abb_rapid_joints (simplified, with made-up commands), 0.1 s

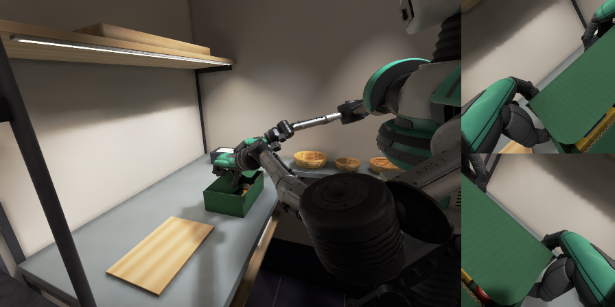R joints 29 70 -43 116 25 -31 53, 538 -249 124, 43 15 -89, 88 17 45, 50, tips 16 14 125, 24 79 125, 6 78 125, -10 41 66, -22 39 60. L joints 68 34 -82 104 18 -44 64, 551 -43 139, 37 -26 -89, -79 42 -45, 48, tips 15 -15 125, 24 -79 125, 7 -79 125, -10 -40 66, -21 -39 60. Torso joints 356. Base. Camera 315 600 441, 30 -91 -30, -95 -29 -8
T_ROB_R: MoveAbsJ [29.2,70.4,-42.6,115.6,24.9,-31.3,53.4], v10, fine, tool0;
T_ROB_R: g_MoveTo 49.9;
T_ROB_R: Set_thumb [15.8,13.7,124.6];
T_ROB_R: Set_index [23.8,79.0,125.1];
T_ROB_R: Set_middle [6.4,78.2,125.4];
T_ROB_R: Set_ring [-10.1,40.5,65.9];
T_ROB_R: Set_little [-21.6,38.8,59.5];
T_ROB_L: MoveAbsJ [67.7,33.7,-81.5,103.6,17.7,-44.4,64.2], v10, fine, tool0;
T_ROB_L: g_MoveTo 48.4;
T_ROB_L: Set_thumb [15.4,-15.1,124.6];
T_ROB_L: Set_index [23.9,-78.6,125.2];
T_ROB_L: Set_middle [6.6,-78.5,125.1];
T_ROB_L: Set_ring [-9.9,-40.2,65.9];
T_ROB_L: Set_little [-21.2,-38.9,59.9];
Set_torso [355.9];
Set_base [0.0,0.0,0.0];

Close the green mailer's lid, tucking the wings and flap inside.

T_ROB_R: MoveAbsJ [28.9,68.8,-43.1,113.7,23.9,-30.6,52.9], v100, fine, tool0;
T_ROB_R: g_MoveTo 46.0;
T_ROB_R: Set_thumb [16.9,15.3,124.1];
T_ROB_R: Set_index [23.8,75.1,125.1];
T_ROB_R: Set_ring [-10.1,40.5,65.6];
T_ROB_R: Set_little [-21.4,38.8,59.6];
T_ROB_L: MoveAbsJ [67.5,33.9,-82.7,103.7,16.1,-44.0,65.9], v80, fine, tool0;
T_ROB_L: g_MoveTo 48.6;
T_ROB_L: Set_thumb [17.3,-15.2,123.6];
T_ROB_L: Set_index [23.9,-78.3,125.2];
T_ROB_L: Set_middle [6.5,-78.7,125.0];
T_ROB_L: Set_ring [-9.9,-40.2,65.4];
T_ROB_L: Set_little [-21.0,-38.9,59.9];
Set_base [0.1,0.0,0.0];
